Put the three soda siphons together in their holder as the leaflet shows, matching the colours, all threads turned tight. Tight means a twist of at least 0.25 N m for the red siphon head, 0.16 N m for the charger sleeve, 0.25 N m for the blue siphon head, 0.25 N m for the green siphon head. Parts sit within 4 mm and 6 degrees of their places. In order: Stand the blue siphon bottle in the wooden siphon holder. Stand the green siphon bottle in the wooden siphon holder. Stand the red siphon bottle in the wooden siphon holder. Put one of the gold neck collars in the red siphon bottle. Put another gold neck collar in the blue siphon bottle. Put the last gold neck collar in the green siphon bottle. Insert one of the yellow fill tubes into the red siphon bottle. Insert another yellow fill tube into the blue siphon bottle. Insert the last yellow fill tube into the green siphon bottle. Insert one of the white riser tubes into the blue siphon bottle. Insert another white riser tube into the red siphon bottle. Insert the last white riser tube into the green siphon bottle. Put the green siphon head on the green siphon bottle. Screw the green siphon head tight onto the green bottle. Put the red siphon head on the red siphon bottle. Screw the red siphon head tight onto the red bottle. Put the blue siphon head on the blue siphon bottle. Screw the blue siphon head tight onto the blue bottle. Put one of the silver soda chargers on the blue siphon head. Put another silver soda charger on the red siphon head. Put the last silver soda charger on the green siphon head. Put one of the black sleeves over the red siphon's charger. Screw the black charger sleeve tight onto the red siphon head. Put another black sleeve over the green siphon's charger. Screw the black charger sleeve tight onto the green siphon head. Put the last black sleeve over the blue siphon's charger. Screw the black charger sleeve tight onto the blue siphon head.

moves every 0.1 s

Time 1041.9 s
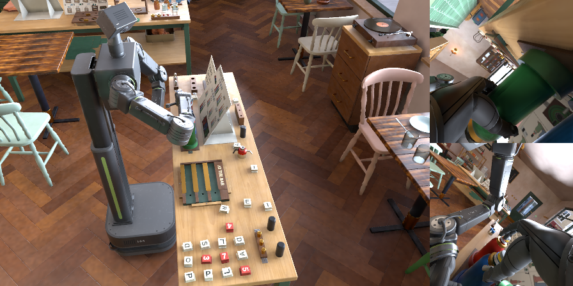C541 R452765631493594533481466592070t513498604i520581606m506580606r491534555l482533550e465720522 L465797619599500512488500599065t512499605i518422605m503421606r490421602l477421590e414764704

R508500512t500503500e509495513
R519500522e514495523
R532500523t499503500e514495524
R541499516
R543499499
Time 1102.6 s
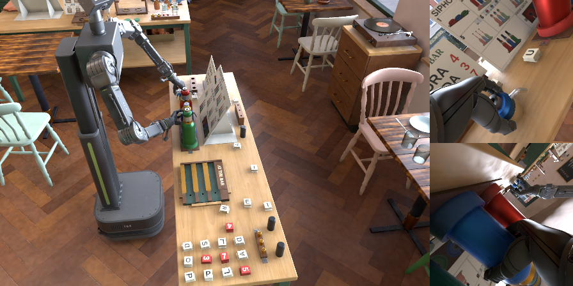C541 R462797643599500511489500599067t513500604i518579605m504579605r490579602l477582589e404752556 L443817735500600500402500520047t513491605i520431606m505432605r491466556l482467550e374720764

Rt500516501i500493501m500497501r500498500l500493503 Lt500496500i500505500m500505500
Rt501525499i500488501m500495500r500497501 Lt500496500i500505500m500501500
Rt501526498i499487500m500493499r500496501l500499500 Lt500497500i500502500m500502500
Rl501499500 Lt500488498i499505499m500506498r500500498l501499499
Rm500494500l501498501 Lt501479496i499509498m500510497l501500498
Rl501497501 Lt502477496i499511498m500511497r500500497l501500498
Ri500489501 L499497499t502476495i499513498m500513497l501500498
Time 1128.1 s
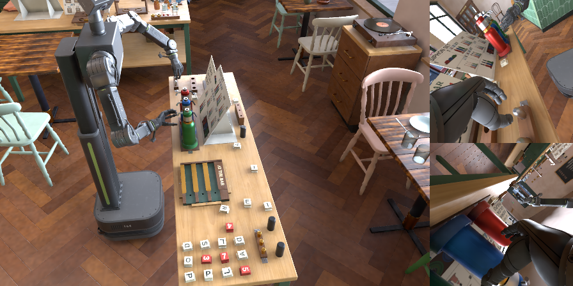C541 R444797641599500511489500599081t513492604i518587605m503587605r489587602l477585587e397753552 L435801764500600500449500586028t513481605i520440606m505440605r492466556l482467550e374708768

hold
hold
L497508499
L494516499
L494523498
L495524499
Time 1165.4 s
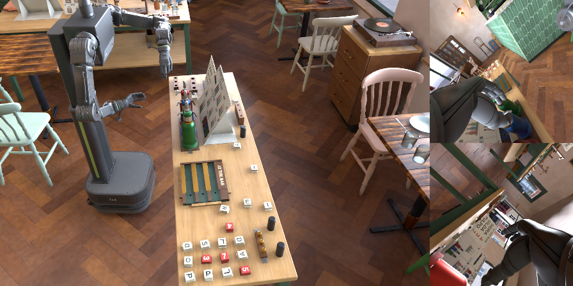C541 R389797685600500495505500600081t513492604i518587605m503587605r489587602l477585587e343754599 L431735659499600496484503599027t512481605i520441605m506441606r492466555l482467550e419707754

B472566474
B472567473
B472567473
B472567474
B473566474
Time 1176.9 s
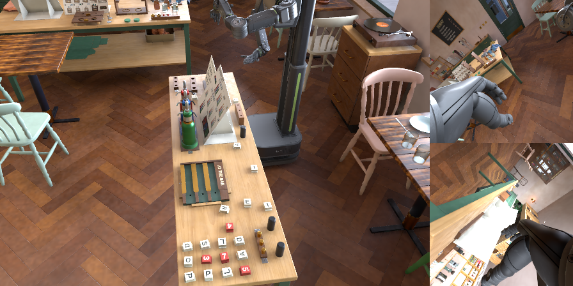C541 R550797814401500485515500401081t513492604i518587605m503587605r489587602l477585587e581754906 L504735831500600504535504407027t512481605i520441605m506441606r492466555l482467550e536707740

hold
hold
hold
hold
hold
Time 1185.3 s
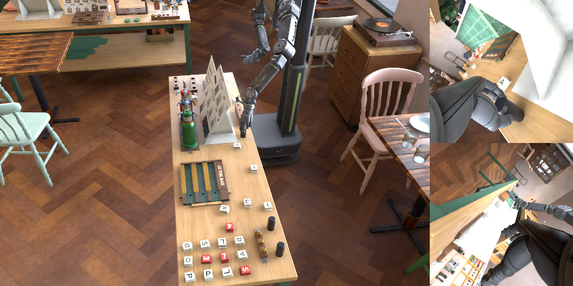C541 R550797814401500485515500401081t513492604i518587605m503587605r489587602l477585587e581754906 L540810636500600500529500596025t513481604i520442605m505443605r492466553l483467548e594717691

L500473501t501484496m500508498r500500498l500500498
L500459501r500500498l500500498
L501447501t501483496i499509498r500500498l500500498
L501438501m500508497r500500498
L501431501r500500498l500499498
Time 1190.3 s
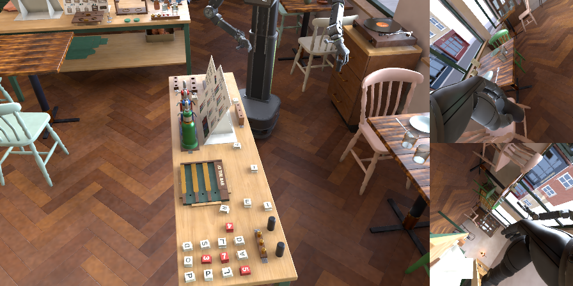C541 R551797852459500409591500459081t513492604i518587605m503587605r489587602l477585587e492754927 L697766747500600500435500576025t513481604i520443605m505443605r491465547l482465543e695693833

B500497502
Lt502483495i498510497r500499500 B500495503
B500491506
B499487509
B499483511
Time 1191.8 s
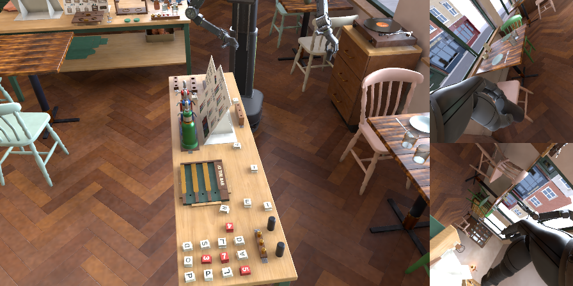C541 R526797861478500403597500478081t513492604i518587605m503587605r489587602l477585587e453753923 L689767785500600500422500562025t513481604i519443605m505443605r492464547l482465543e670693870

B499448537
B499446538
B499443540
Lt500483496 B499440541
B498438543
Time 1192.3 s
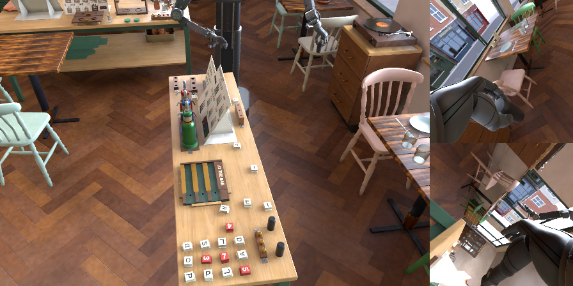C541 R506797864492500400600500492081t513492604i518587605m503587605r489587602l477585587e424753915 L678767813500600500413500550025t513481604i519443605m505443605r492464547l482465543e647693895

B498436545
B499434546
B499432547
B499431548
B499429549
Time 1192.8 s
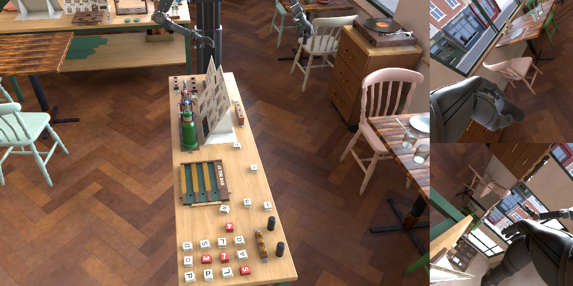C541 R481797864510500400600500510081t513492604i518587605m503587605r489587602l477585587e392753900 L660767845500600500406500534025t512481604i519443605m505443605r492464547l482465543e615693919

B499428550
B499427551
B499426552
B499425552
B499425552
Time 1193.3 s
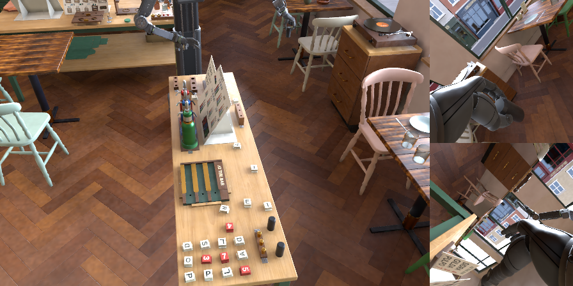C541 R455797860529500404596500529081t513492604i518587605m503587605r489587602l477585587e360753877 L633767875500600500401500515025t512481604i519443605m505443605r492464547l482465543e575693939

B500424553
B500424553
B499424553
B499424553
B499424553
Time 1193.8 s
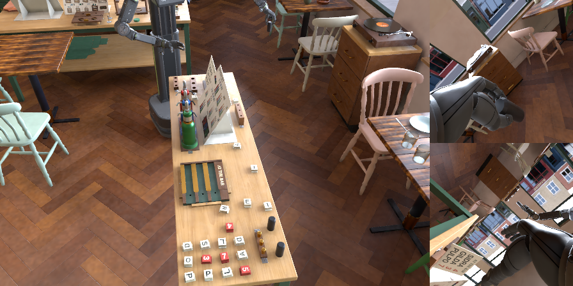C541 R429797849548500412588500548081t513492604i518587605m503587605r489587602l477585587e332754847 L601767900500600500400500495025t512481604i519443605m505443605r492464547l482465543e530693951

B499425552
B499425552
B499426551
B499427551
B499429550
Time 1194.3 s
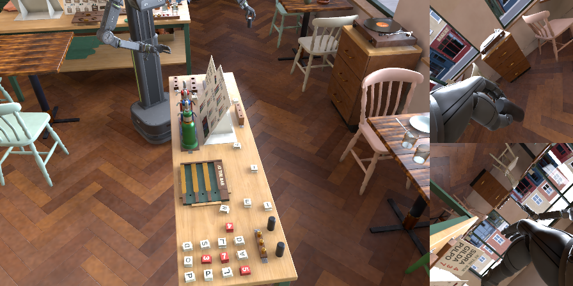C541 R406797834564500423577500564081t513492604i518587605m503587605r489587602l477585587e312754813 L564767918500600500403500476025t512481604i519443605m505443605r492464547l482465543e485693954

Lt502482496m500507498 B499430549
B499431548
B499433547
B499435545
B499437543
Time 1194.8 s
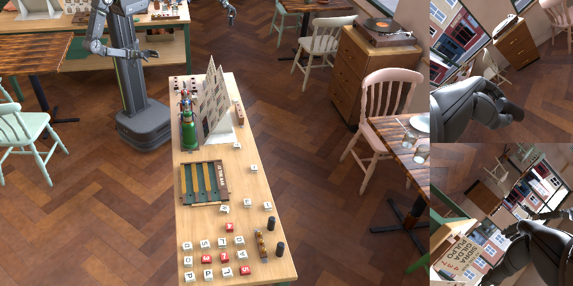C541 R388797816577500436564500577081t513492604i518587605m503587605r489587602l477585587e299754779 L528767927500600500409500459025t512481605i519443605m505443605r492464547l482465543e444693949

B499439542
B499441541
B499444540
B499447538
B498449535
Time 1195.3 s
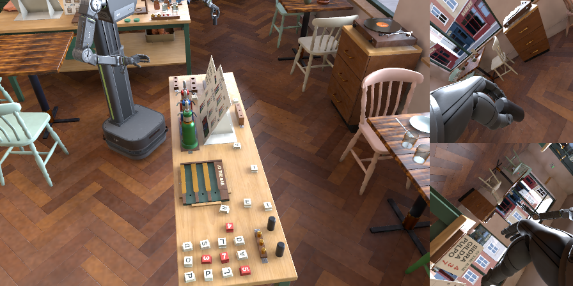C541 R375797799586500449551500586081t513492604i518587605m503587605r489587602l477585587e293754749 L497767930500600500416500445025t512481605i519443605m505443605r492464547l482465543e411693939

B498452533
B499455532
B499457530
B499460527
B499464525
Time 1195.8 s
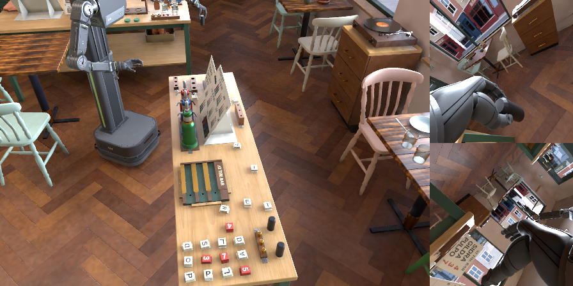C541 R367797784591500459541500591081t513492604i518587605m503587605r489587602l477585587e292754725 L473767929500600500423500436025t512481605i519443605m505443605r492464547l482465543e386693928

B499468523
B498471520
B498474517
B499478515
B500482513
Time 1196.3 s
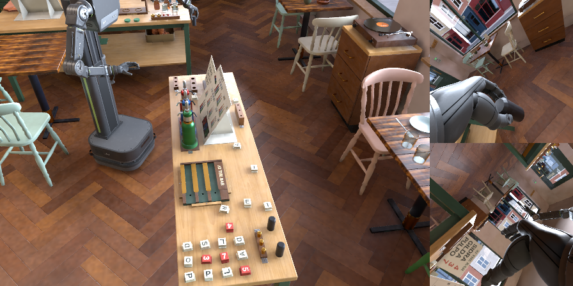C541 R363797775594500466534500594081t513492604i518587605m503587605r489587602l477585587e292754710 L458767927500600500428500430025t512481605i519443605m505443605r492464547l482465543e371693919

B499485511
B499488508
B500492506
hold
hold
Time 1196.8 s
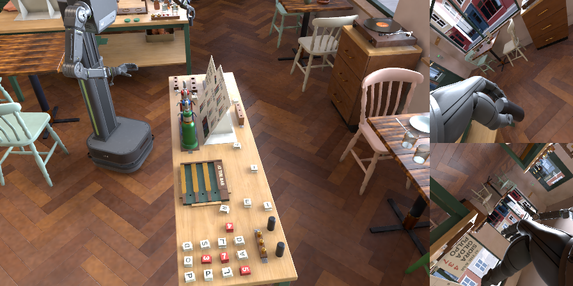C541 R362797771595500468532500595081t513492604i518587605m503587605r489587602l477585587e293754704 L452767926500600500430500428025t512481605i519443605m505443605r492464547l482465543e366693916

hold
hold
hold
hold
hold
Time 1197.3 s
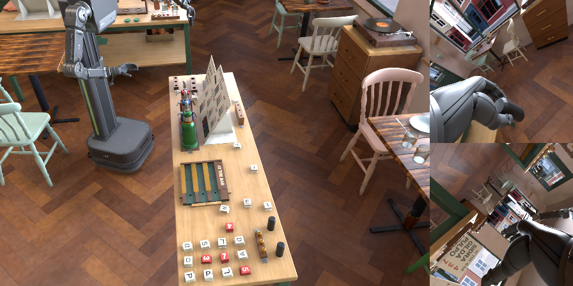C541 R362797772595500468532500595081t513492604i518587605m503587605r489587602l477585587e293753704 L453767926500600500430500428025t512481605i519443605m505443605r492464547l482465543e366693916

hold
hold
B501499501
B503495503
B506488505
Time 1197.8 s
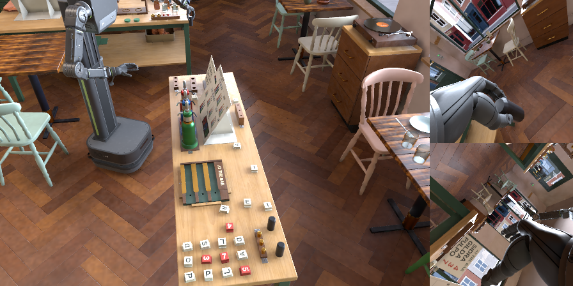C541 R363797771595500469531500595081t513492604i518587605m503587605r489587602l477585587e294754703 L452767926500600500431500428025t512481605i519443605m505443605r492464547l482465543e366693915

B509482508
B512476512
B515470515
B518465517
B520461519
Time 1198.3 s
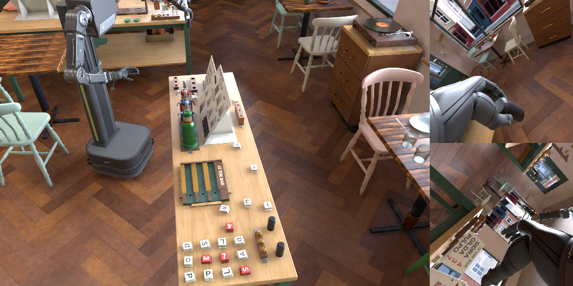C541 R367797756597500474526500597081t513492604i518587605m503587605r489587602l477585587e301753687 L448767916500600500435500424025t512481605i519443605m505443605r492464547l482465543e363693903

B523456522
B526451524
Lt503482495i499509498 B528448526
B529445528
B531442529
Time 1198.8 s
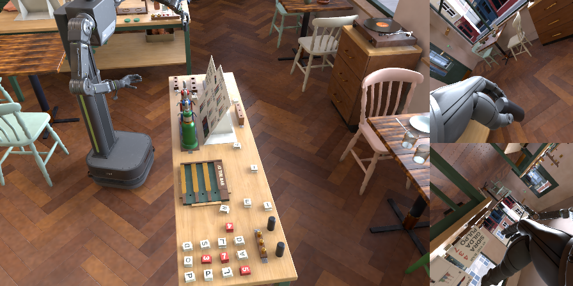C541 R377797732599500484516500599081t513492604i518587605m503587605r489587602l477585587e317753658 L442767899500600500442500418025t514480605i520442605m505443605r492464547l482465543e359693878

B533439530
B533438531
B534437532
B534436532
Lt500483495 B534436532
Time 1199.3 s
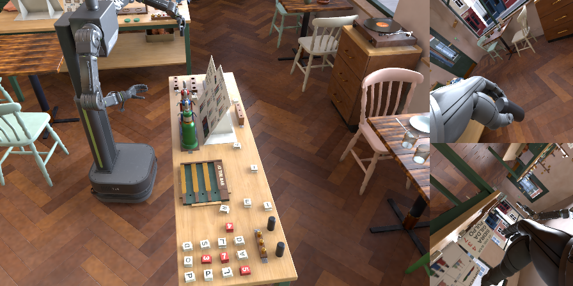C541 R393797703600500495505500600081t513492604i518587605m503587605r489587602l477585587e342753623 L438767877500600500453500412025t514480604i520442605m505443605r492464547l482465543e358693846

B534437531
B533438530
B532440530
B531442529
B529445527
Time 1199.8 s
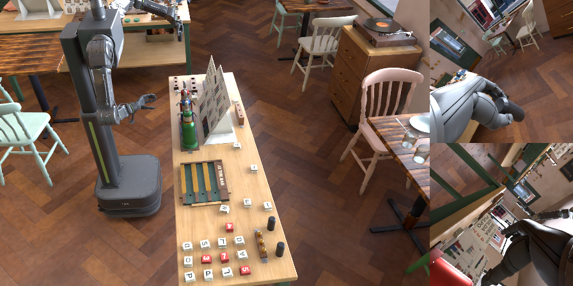C541 R411797678600500507493500600081t513492604i518587605m503587605r489587602l477585587e370754592 L436767855500600500463500407025t513480604i520442605m505443605r492464547l482465543e360693816

B527449526
B525452524
B523456521
B520461519
B518467517
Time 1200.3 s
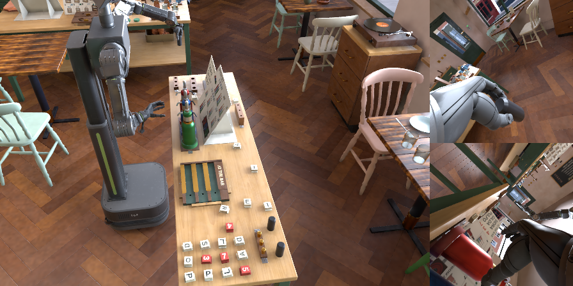C541 R426797660599500515485500599081t513492604i518587605m503587605r489587602l477585587e393754571 L436767839500600500471500404025t513480604i520442605m505443605r492464547l482465543e364693792

B515472514
B511478511
B508484508
B505489505
hold
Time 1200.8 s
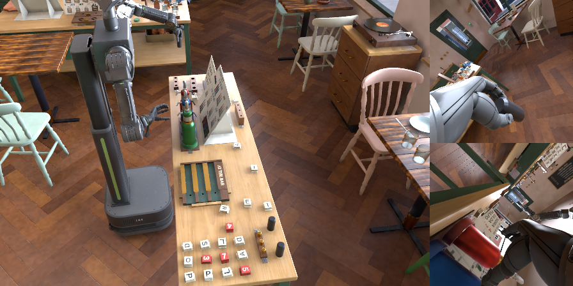C541 R432797654598500518482500598081t513492604i518587605m503587605r489587602l477585587e404754562 L437767833500600500474500403025t513480604i520442605m505443605r492464547l482465543e366693783

hold
hold
hold
hold
hold
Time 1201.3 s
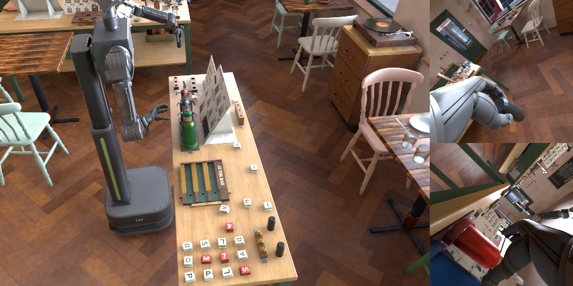C541 R432797654598500518482500598081t513492604i518587605m503587605r489587602l477585587e404754562 L437767833500600500474500403025t513480604i520442605m505443605r492464547l482465543e366693782

hold
hold
hold
R498500508500501500500 L501496487500505500500
R498500516500503500500 L503493474500510500500
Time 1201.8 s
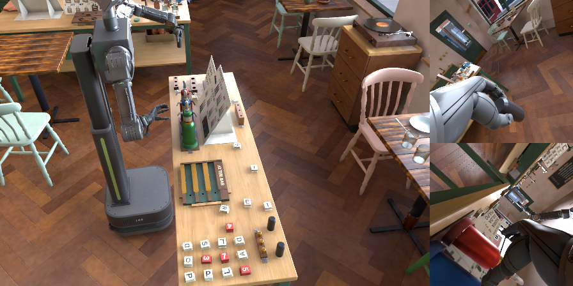C541 R432797655598500518482500598081t513492604i518587605m503587605r489587602l477585587e404754562 L437767832500600500471500404025t513480604i520442605m505443605r492464547l482465543e366693782

R498500526500505500500 L505488457500517500500
R500500532500505500500 L506485444500522500500
R509500528500504500500 L508483434500526500500
R519499519 L508482429500528500500
R524499510 L509481427499529500500
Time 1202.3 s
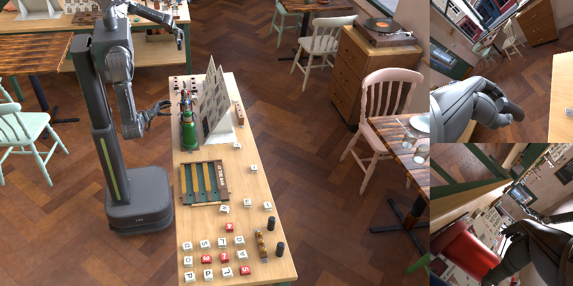C541 R435797665599500512488500599081t513492604i518587605m503587605r489587602l477585587e402759571 L440761810500600501444501417025t513480604i520442605m505443606r492464547l482465543e358687781

R523499505 L509481426499530500500
L509481425499530500500
R508500500 L509481426499530500500
L509482426499530500500
L508482426499530500500
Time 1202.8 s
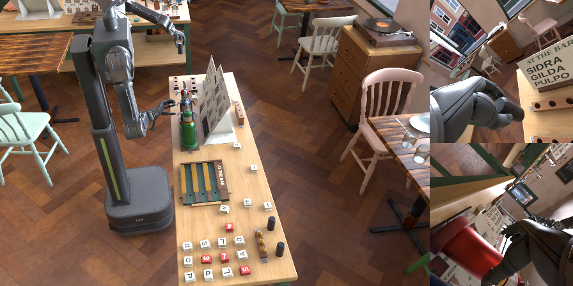C541 R440797666599500512488500599081t513492604i518587605m503587605r489587602l477585587e404759572 L444754781500600501416501446025t513480604i520442605m505443606r492464547l482465543e354682780

L509481426499530500500
L509481426499530500500
L509481426499530500500
R499499499 L509481426499530500500t500483495i498510497
L509482426499530500500
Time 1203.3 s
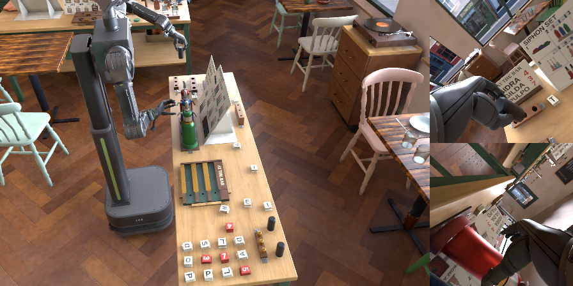C541 R440797666599500512488500599081t513492604i518587605m503587605r489587602l477585587e405759572 L447747753500600500401500483025t512480604i519442605m505443606r492464547l482465543e358684781

L509482426499530500500
L509481426500530500500
L509481426500530500500
L509481426500530500500e551529501
L509481426499530500500
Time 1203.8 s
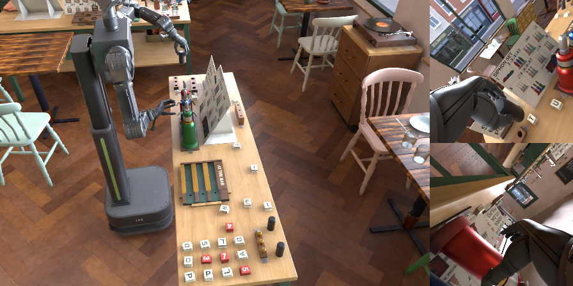C541 R440797666599500512488500599081t513492604i518587605m503587605r489587602l477585587e404759572 L451740724500600501403500523025t512480604i519442605m505443605r492464547l482465543e372695782

L509481426499530500500
L508481426500530500500
L508481426500530499500
L508481427500530499500e573511473
L508481427499530500500e571495471
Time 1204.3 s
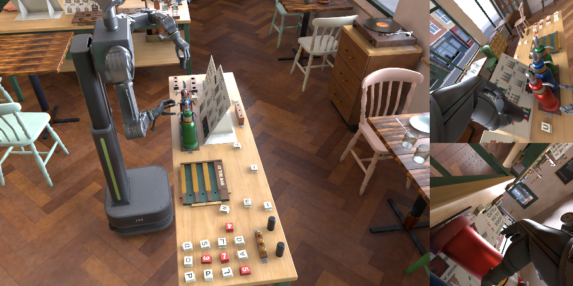C541 R440797666599500512488500599081t513492604i518587605m503587605r489587602l477585587e404759572 L455733695500600500420500560025t512480604i519443605m505443606r492464547l482465543e400705776

L508482427499530500500e570484465
L508486430500528500500
L507492435500526500500
L505503451500520500500
L503512468499513499500
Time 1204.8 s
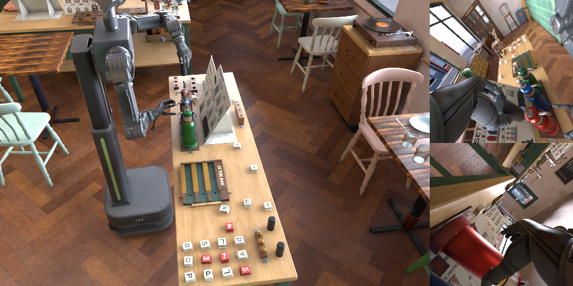C541 R441797666599500512488500599081t513492604i518587605m503587605r489587602l477585587e404759572 L458730671499600501446499584025t512480604i519443605m505443606r492464547l482465543e424701761

L500513484
hold
hold
L499501499
hold
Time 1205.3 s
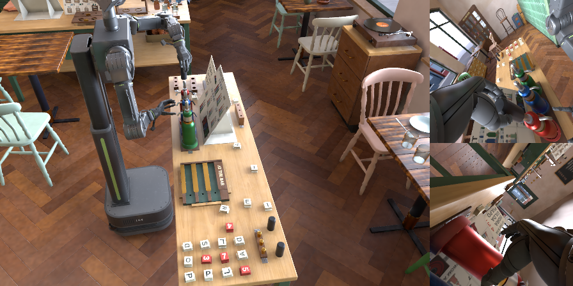C541 R440797666599500512488500599081t513492604i518587605m503587605r489587602l477585587e404759572 L458733668500600500449500586025t512480604i519443605m505443606r492464547l482465543e426704759

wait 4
R499500501 L498500501
hold
hold
hold
L499499500
hold
hold
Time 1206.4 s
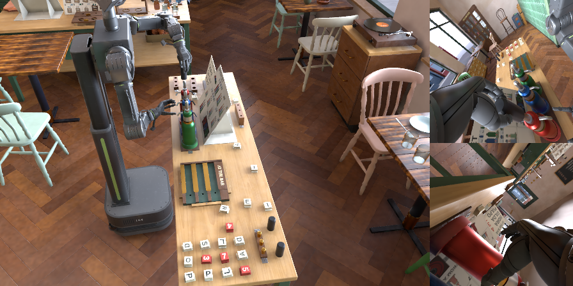C541 R440797666599500512488500599081t513492604i518587605m503587605r489587602l477585587e404759573 L458733668500600500449500586025t512480604i519443605m505443606r492464547l482465543e426704759

R508499500500501500500t500501500i500499500m500499500r500499500
R516499500
R524499501501501500500 Lt502483496m500508497
R528499502
R530499503
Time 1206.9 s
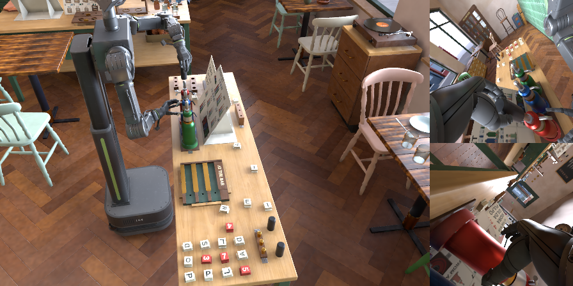C541 R448797667599500511489500599081t513493604i518586605m503586605r489586602l477585587e407759573 L458733668500600500449500586025t512481604i519443605m505443605r492464547l482465543e426704759

R530499503
R527499503
R524499502
R516499502
R509499501
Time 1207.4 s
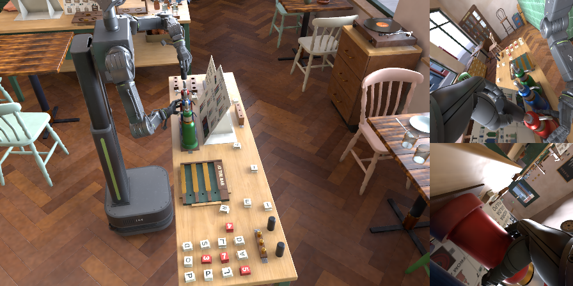C541 R458797668599500511489499599081t513493604i518586605m503586605r489586602l477585587e412758575 L458733668500600500449500586025t512481604i519443605m505443605r492464547l482465543e426704759

hold
Rt500506501i500496500m500497500r500498500l500497501
Rt500508501i500494500m500494500r500495500l500496502
Ri500494500l500495502
Rt500505500i500495500m500495500r500495500l500499500
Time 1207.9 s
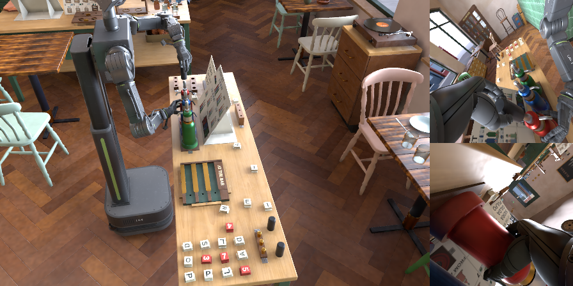C541 R458797668599500511489499599069t513499605i518580605m503581605r489582602l477579590e412758575 L458733668500600500449500586025t512481604i519443605m505443605r492464547l482465543e426704759

Rt500499500i500499500m500495500r500495500
Rm500495500r500495500
Rt500507501i500496501m500499501r500498500l500498501
Rt500518500i500491501m500498500
Rt500526499i500487501m500495500r500498500
Rt501526499i500486501m500494500r500497500
Ri499486500m500493500
Rt501524499
Rr500496500
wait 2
L499500498
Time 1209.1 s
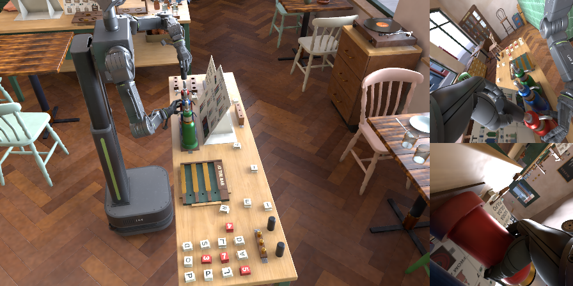C541 R458797668599500511489500599065t513501605i517578605m503579605r489579602l477579590e412758575 L458733668500600500449500586025t512481604i519443605m505443605r492464547l482465543e426704759

L499502498499500501500
L499504498
L499506498
L499508499500500500500
L499510499
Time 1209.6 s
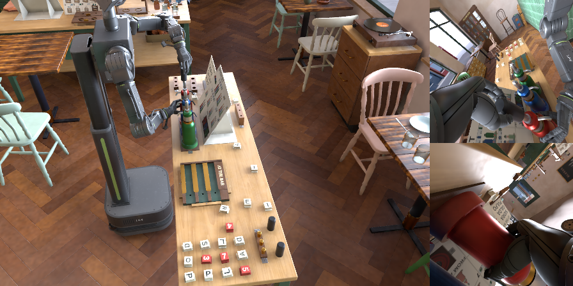C541 R458797668599500511489500599065t513501605i517578605m503579605r489579602l477579590e412758575 L458735668499600499449501586025t512481604i519443605m505443605r492464547l482465543e426705759

L499516499
L499522499
L499528499
L499530500
L499526500
